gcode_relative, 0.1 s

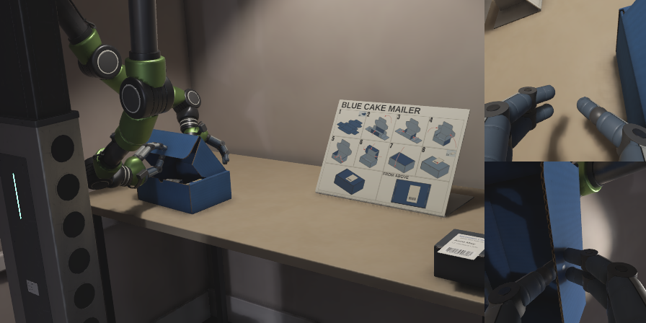R 333 38 952, 94 -5 33, -33 2 94, 0, tips 0 -9 145, 12 6 146, -12 7 145. L 544 -2 864, 23 -66 -71, -91 12 -40, 24, tips 0 22 146, 12 -20 146, -12 -20 146. Base. Camera -965 -1370 1423, 74 62 -26, 63 -77 -7

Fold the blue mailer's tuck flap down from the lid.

T1 G91 G1 X-7.6 Y1.0 Z7.9 A0.3 B3.7 C-0.5 S0.1
T1 M100 (thumb) 0.0 -9.1 4.6
T1 M100 (index) 0.0 7.5 3.0
T1 M100 (middle) 0.0 6.5 2.5
T2 G91 G1 X0.0 Y0.0 Z0.0 A0.0 B0.0 C0.0 S27.1
